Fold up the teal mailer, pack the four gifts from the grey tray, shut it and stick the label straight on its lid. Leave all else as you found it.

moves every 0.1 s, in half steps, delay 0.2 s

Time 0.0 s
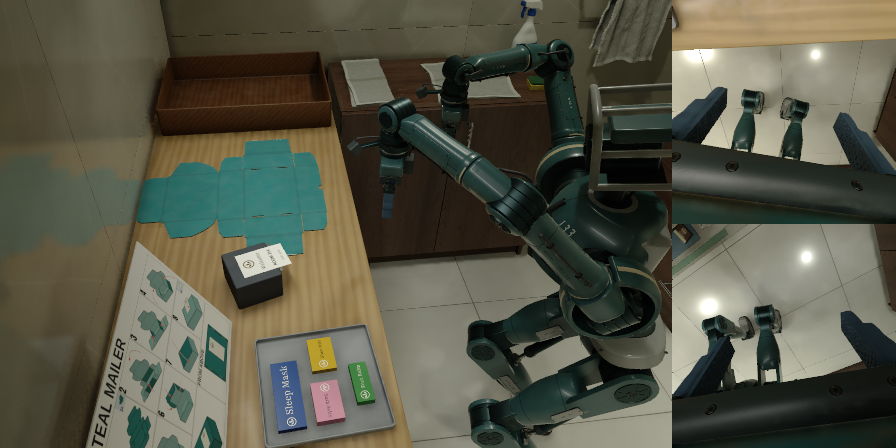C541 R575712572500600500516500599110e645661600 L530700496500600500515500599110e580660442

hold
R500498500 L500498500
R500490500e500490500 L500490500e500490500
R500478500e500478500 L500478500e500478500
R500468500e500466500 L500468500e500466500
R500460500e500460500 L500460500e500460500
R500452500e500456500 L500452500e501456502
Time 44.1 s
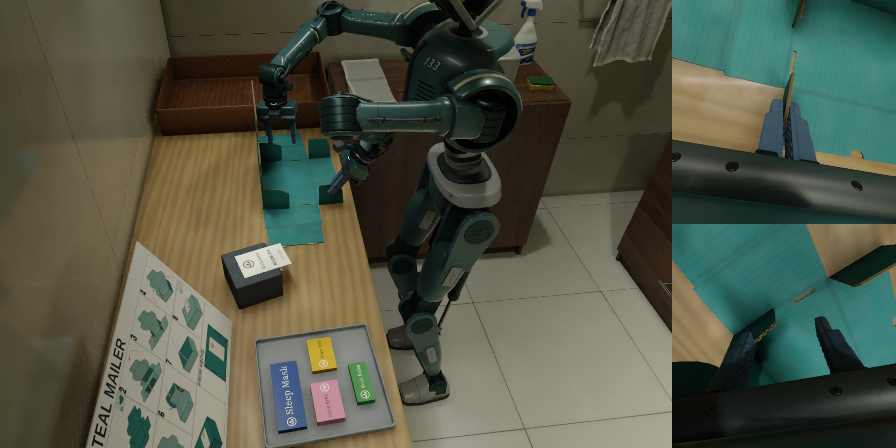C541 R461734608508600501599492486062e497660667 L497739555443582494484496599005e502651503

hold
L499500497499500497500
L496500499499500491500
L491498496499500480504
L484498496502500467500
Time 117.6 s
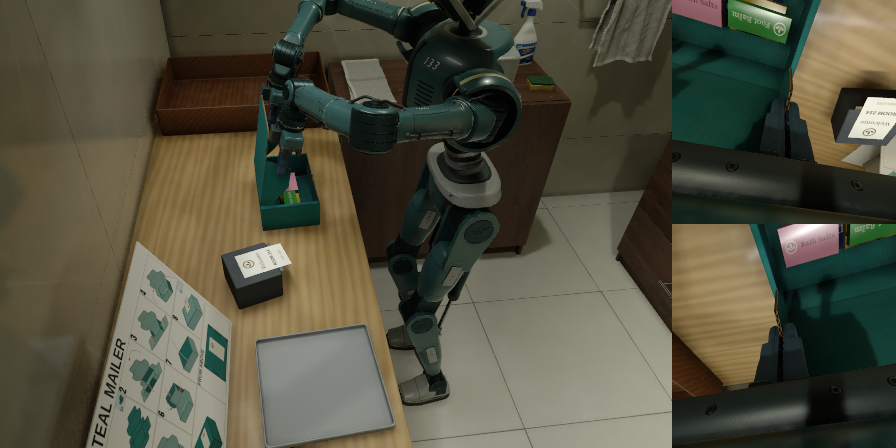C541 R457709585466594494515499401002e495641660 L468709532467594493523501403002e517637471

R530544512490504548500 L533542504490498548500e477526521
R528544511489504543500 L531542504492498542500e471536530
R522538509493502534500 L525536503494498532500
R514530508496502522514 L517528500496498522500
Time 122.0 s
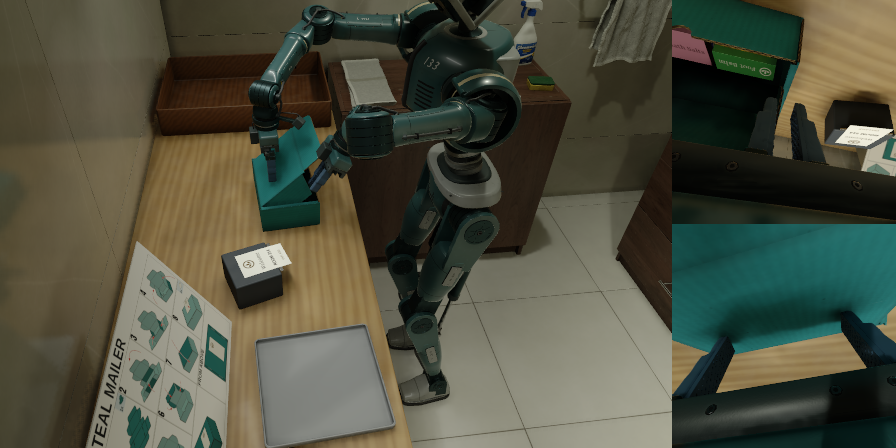C541 R455722558499600501519501402110e487649623 L488719532453588490520500402016e520639467

L511422451504500480540e569462450
L505400483503500488540e546450482
L500394515501500492540e518446509
L500408539500500494540e495450528
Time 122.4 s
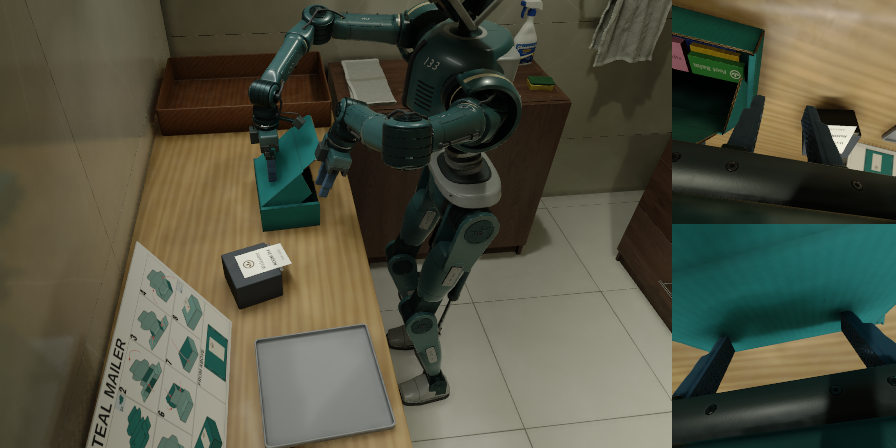C541 R456722558499600500519500402110e487649624 L492707520470595495519500402048e534631456

L498432570500500496538e465452557
L494456598e442456582
L490478612500498496500e434464597
L489490610
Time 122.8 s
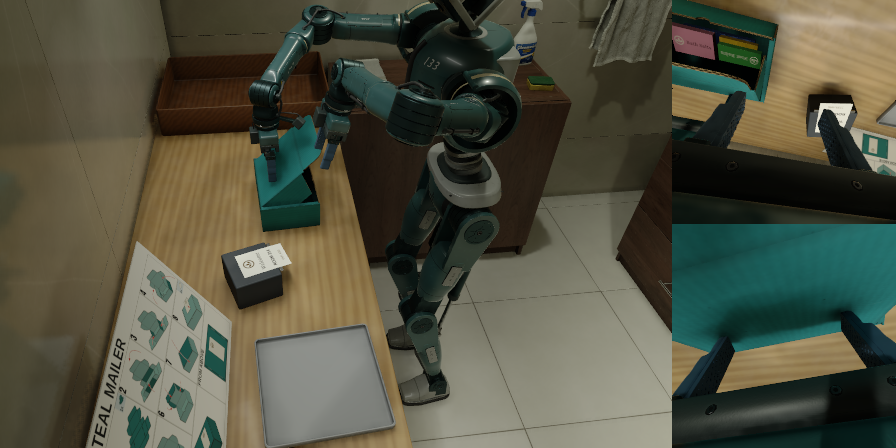C541 R456722558499600500519500402110e487649624 L492689531473596495519500402084e528621467

L488502603501500498500
L485510593503502499500
L486512574
L490508554501500498500
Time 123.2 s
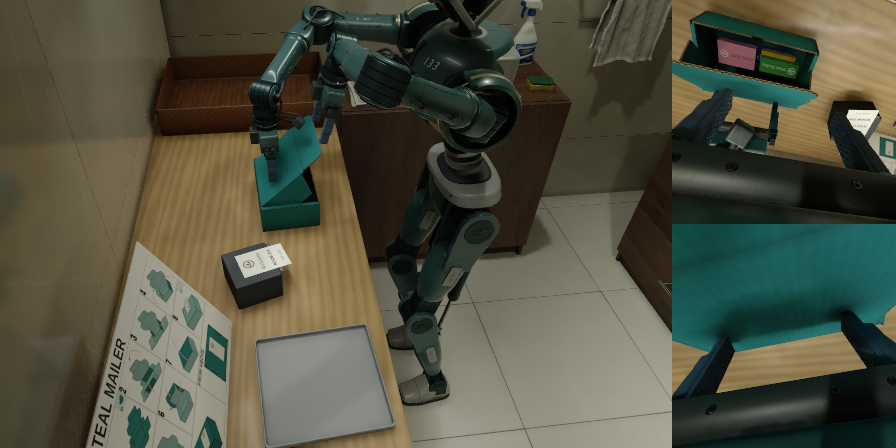C541 R456722558499600500519500402110e487649624 L489687551475597494519499402100e519618482

L495504528
hold
hold
hold
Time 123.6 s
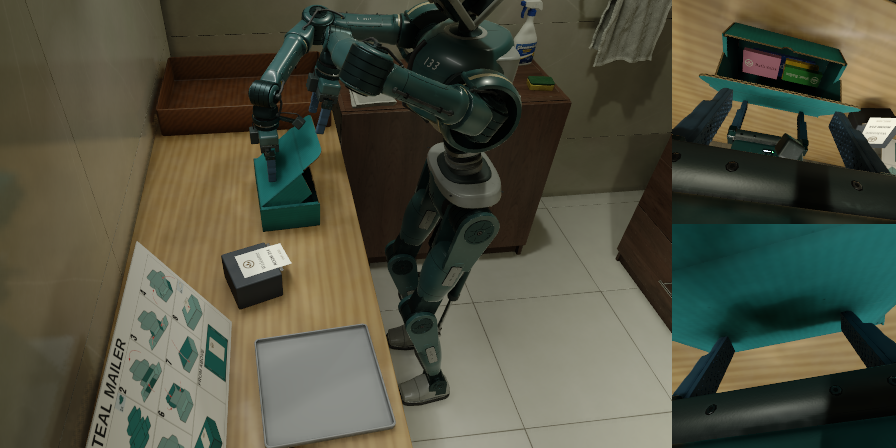C541 R456722558499600500519500402110e487649624 L487689563477597495519499402100e513619494

L499512497
R500504504500498500500 L500524496
R497506501496494499500 L500532496
R494508498492486499500 L500532496501500503500
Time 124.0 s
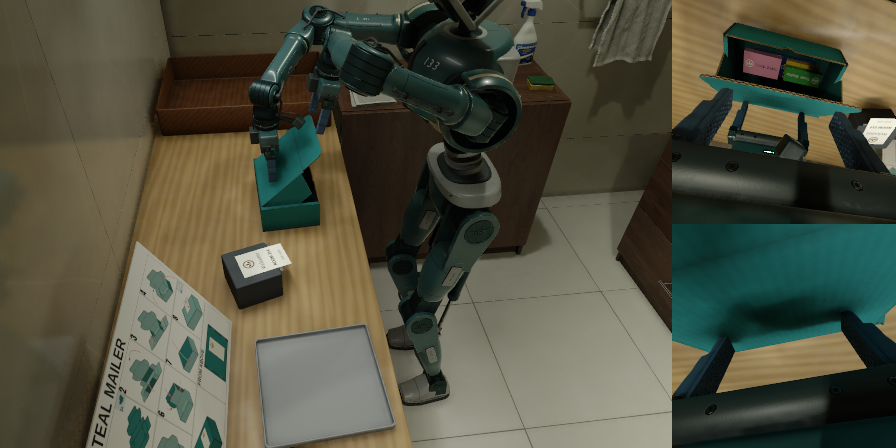C541 R456722558499600500519500402110e487649624 L487691562476597495519500402100e513620493

R488510493485474500500 L503526499500500504500
R482512486476460501500 L506516500
R478514485471454502500 L506512500499500504500
R478514485469454503500 L506512500498500506500
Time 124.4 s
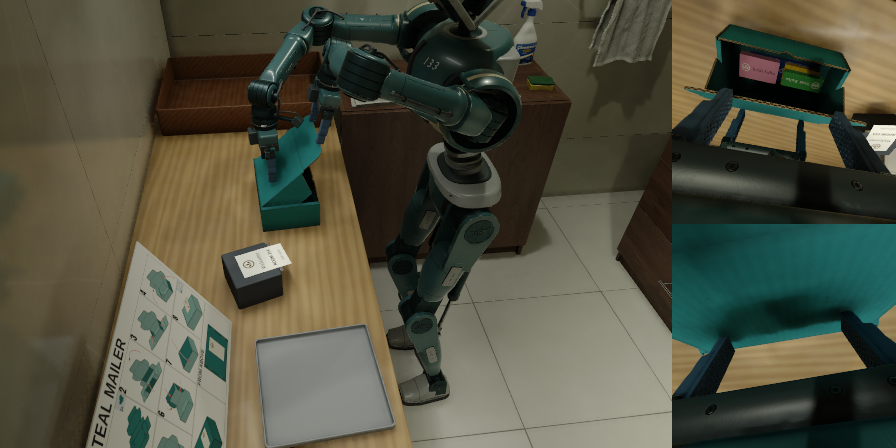C541 R454723557500600491532492406110e487652627 L488696562475597495519500402100e512622494

R482514485463462501500 L506512500499500508500
R487514484458474497500 L504512501499500508500
R494516487457490494500 L504510501497500507500
R498516493459502490500 L504508501498500510500
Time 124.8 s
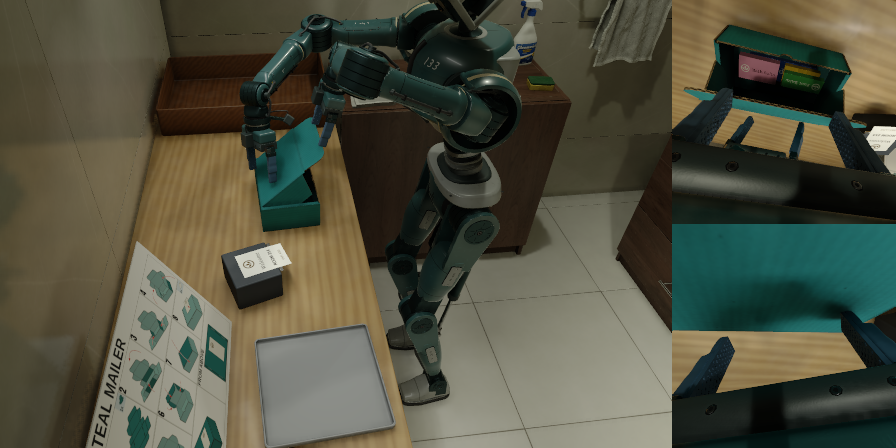C541 R450726553504596472557474422110e487659631 L489698562471596495519500402099e512622494

R504512500474512490500 L504508500497500514500e502486516
R507506503491514490500 L504510500496502516500
R506500502500510494500 L503514499496500516500
L502520501497500514500
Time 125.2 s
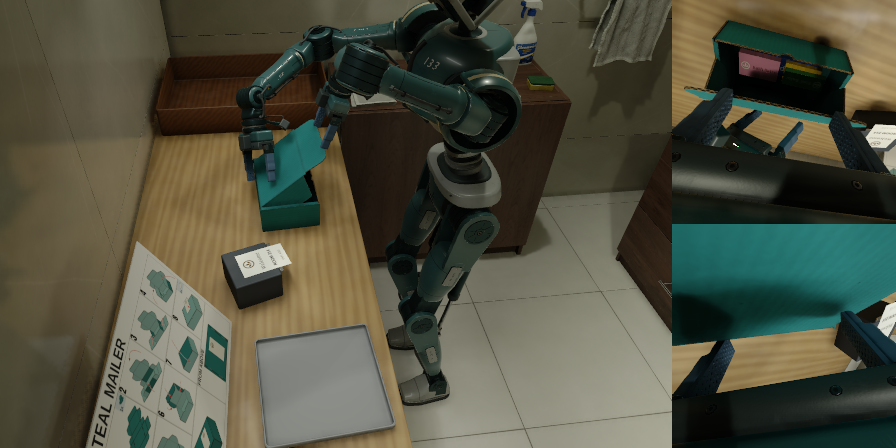C541 R450729552510584447554451432110e489669640 L490700562462592493519500402100e512619498

L500528500497500518500
R506502500 L498534499495500524500
L494542498494498526500
L488546497494498526500
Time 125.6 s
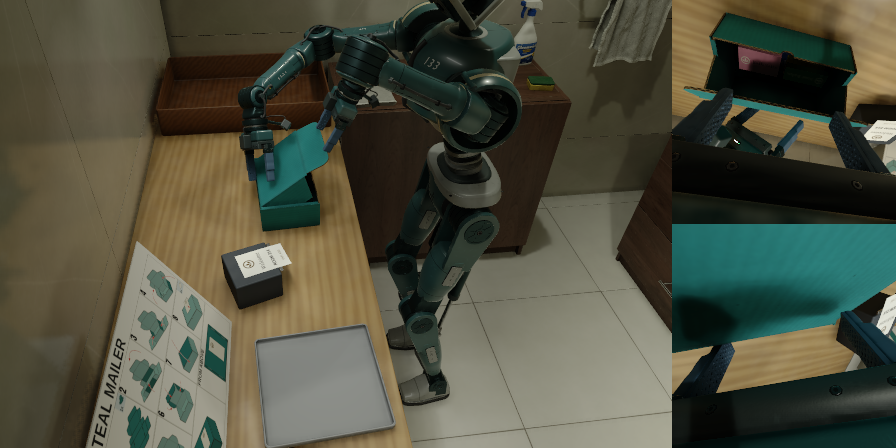C541 R450729552509584447552451430110e489669641 L493704563451587491518500402100e511619504

R511504500503498497500 L484554496496498522500e482528551
R513506501506494500500 L486556497e484532541
R513506501508494501500 L484556496500498500500
R511506500508494501500 L478554496501498487500
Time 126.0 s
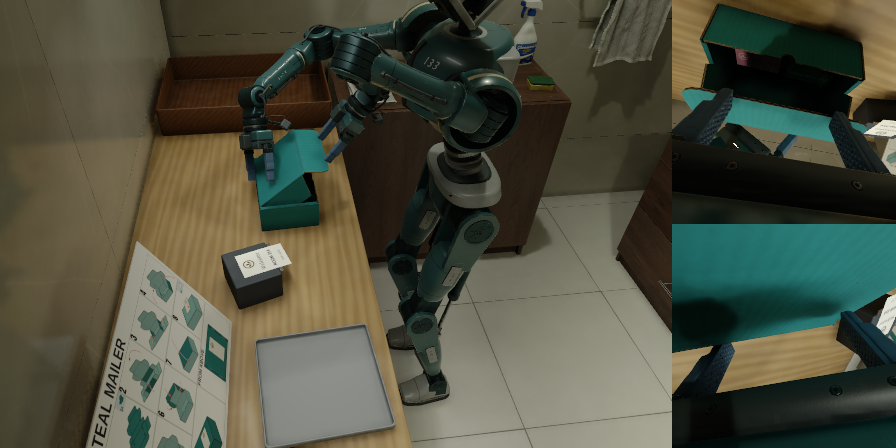C541 R450729552508585447554452431110e489668641 L492713563439578489518500402100e508624514

R509506499506496500500 L472546493503498475500
R508506501506496500500 L471534493506500468500
R508506501506496500500 L471524493507500466500
R508506501506496500500 L471518493506498468500
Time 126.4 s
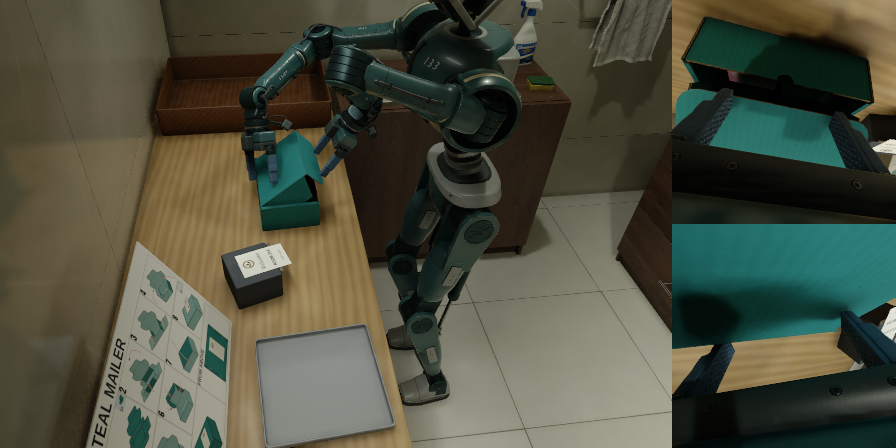C541 R451730552508587451557456431110e488667640 L488723562448585490519500402100e506630508

R508508501506496502500 L476518495504498474500e499514476
L486522497504498480500e497516490
R506506500504498500500 L496526499503498488500
L502528501501498492500
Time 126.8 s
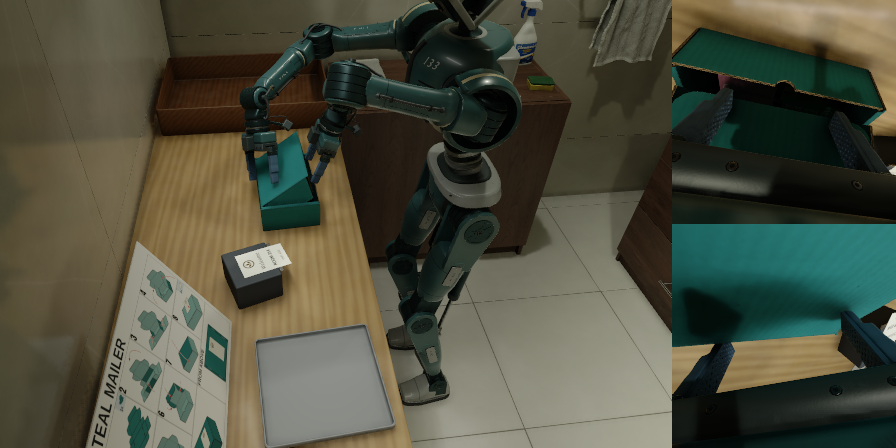C541 R452730552508588453560458431110e488667639 L483727561467594494518500402100e505633503

L504524501
R504506501 L504518501500500500500
hold
hold
